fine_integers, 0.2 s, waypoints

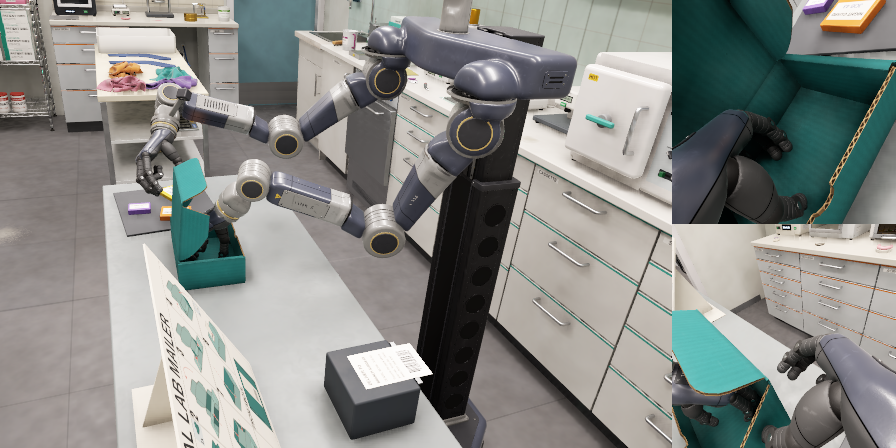R 625 -122 1012, -34 60 -73, 87 50 1, 58, tips 12 10 124, 23 83 125, 6 83 125, -10 40 66, -21 40 60. L 564 -15 877, 0 0 -100, -86 51 0, 46, tips 16 -16 125, 24 -78 125, 6 -77 125, -10 -40 66, -21 -39 60. Base. Camera 692 1060 1519, -33 -83 -46, -94 34 7
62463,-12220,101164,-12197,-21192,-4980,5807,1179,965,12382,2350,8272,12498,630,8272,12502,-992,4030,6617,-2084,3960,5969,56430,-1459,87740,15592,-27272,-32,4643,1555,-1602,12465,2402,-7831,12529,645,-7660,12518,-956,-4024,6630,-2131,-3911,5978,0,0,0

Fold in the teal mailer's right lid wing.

63087,-10438,101175,-12198,-20286,-5353,5729,1729,1018,12391,2341,8296,12499,632,8272,12493,-988,4037,6531,-2054,3970,5974,56166,-1325,86362,15505,-27249,-186,3143,1441,-2237,12449,2435,-8004,12579,663,-7849,12604,-957,-4026,6644,-2115,-3911,5981,0,15,1
